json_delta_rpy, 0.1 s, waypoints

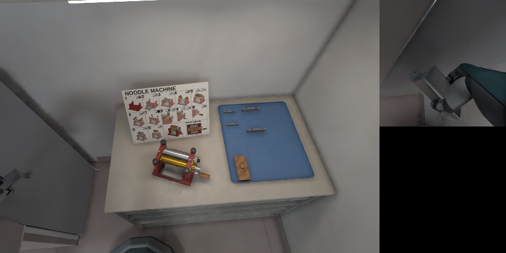R 366 -424 206, -11 -11 -99, 73 -69 0, 25, tips 16 19 124, 15 73 125, 6 45 63. Base. Camera -324 -146 1012, -4 -53 -85, -100 7 0

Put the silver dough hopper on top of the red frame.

{"arm": {"position": {"x": -0.6, "y": 0.2, "z": 1.0}, "rotation": {"roll": -0.1, "pitch": -0.2, "yaw": 0.7}, "grip": 0.12, "thumb": {"thumb_x": 1.4, "thumb_y": 18.5, "thumb_z": -3.4}, "index": {"index_x": 1.9, "index_y": -17.2, "index_z": -4.6}, "middle": {"middle_x": 0.0, "middle_y": 0.1, "middle_z": 0.0}}, "base": {"forward": 0.3, "left": 0.0, "turn_left": -1.6}}
